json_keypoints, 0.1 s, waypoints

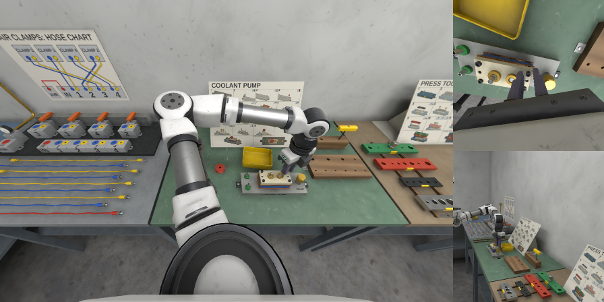R 575 -233 81, 0 0 -100, 44 -90 0, 19. Base. Head 0 49. Camera 248 0 561, 66 0 -75, 0 -100 0
{"arm": {"points": [574.5, -233.6, 201.0, 566.0, -215.6, 81.0, 583.2, -251.1, 80.9]}, "base": [0.0, 0.0, 0.000], "head": [0.001, 0.850]}

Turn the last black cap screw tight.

{"arm": {"points": [574.7, -233.5, 201.1, 567.1, -226.1, 81.2, 581.9, -240.1, 81.1]}, "base": [0.1, -0.5, 0.000], "head": [-0.002, 0.847]}
